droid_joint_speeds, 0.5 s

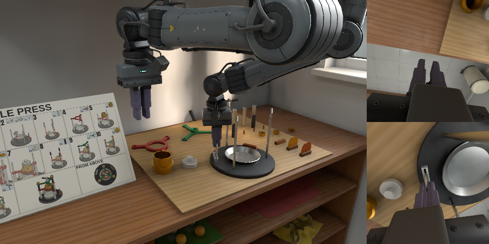R joints -2 -5 -41 70 17 -72 54, 304 -1 87, -2 -3 -100, -50 -87 3, 2. L joints -37 -4 8 132 20 -95 -28, 210 310 281, 0 1 -100, 0 -100 -1, 13. Torso joints 757. Base. Camera -401 553 505, 80 -48 -36, -51 -86 -1

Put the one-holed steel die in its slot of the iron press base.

[0.26, -0.14, -0.16, -0.43, 0.11, -0.18, 0.09, 1.00, 0.00, 0.00, 0.00, 0.00, 0.00, 0.00, 0.00, 0.87, 0.000, 0.000, 0.000, 0.000]
